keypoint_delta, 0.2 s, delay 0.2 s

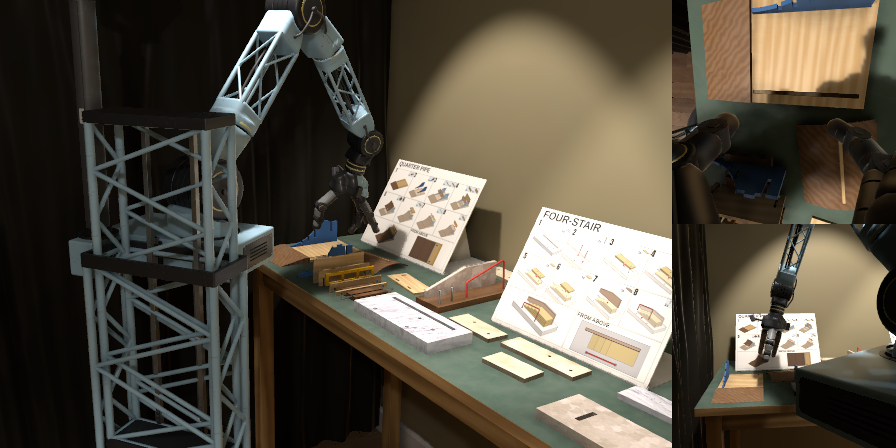R 6 545 2135, -29 95 11, 85 21 48, 99, tips 0 -63 176, 30 126 156, 0 60 178, -30 125 157. Camera 1505, 0 25 97, 100 -1 0

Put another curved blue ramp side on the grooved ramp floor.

R515500409494498498501502502t500500500i500499501m500501500r500501500
